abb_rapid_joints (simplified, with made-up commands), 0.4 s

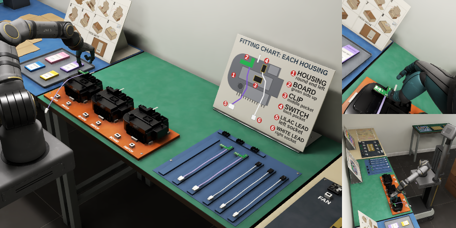R joints 108 -56 127 77 36 34 32, 542 344 127, -2 18 -98, 99 -12 -4, 21, tips 12 16 104, 13 63 105, 6 36 63. Torso joints 551. Base. Camera -485 -1240 1079, 58 61 -55, 72 -69 -1
MoveAbsJ [108.4,-55.7,127.2,76.9,36.0,33.5,31.9], v10, fine, tool0;
g_MoveTo 21.2;
Set_thumb [12.2,15.8,104.1];
Set_index [12.7,63.1,105.3];
Set_middle [5.6,36.2,62.7];
Set_torso [551.1];
Set_base [0.0,0.0,0.0];

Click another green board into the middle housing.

MoveAbsJ [108.4,-55.4,127.3,77.3,36.0,33.3,31.6], v150, fine, tool0;
g_MoveTo 21.6;
Set_thumb [12.3,15.6,104.1];
Set_middle [5.6,36.2,62.9];
Set_base [-9.9,-44.1,0.0];
